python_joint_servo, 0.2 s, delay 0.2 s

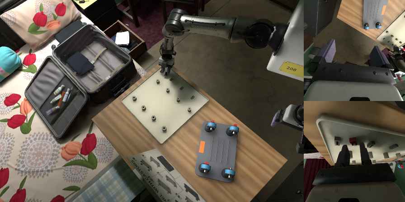R joints 33 85 -133 72 69 38 21, 74 -706 41, 42 6 -91, -13 99 0, 29. L joints 106 16 -83 114 109 -94 100, 368 -18 526, 0 0 -100, 0 -100 0, 94. Torso joints 522. Base. Camera 753 -222 1299, -31 -33 -89, -48 87 -15
right.servo_j([0.571, 1.485, -2.328, 1.260, 1.203, 0.667, 0.368])
right.gripper.move(0.029)
left.servo_j([1.851, 0.276, -1.446, 1.986, 1.900, -1.641, 1.738])
left.gripper.move(0.094)
torso.move(0.522)
base.move(0.000, 0.000, 0.000)

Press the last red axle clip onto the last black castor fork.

right.servo_j([0.426, 1.438, -2.205, 1.206, 1.230, 0.684, 0.372])
left.servo_j([1.850, 0.277, -1.447, 1.987, 1.898, -1.640, 1.738])
torso.move(0.523)
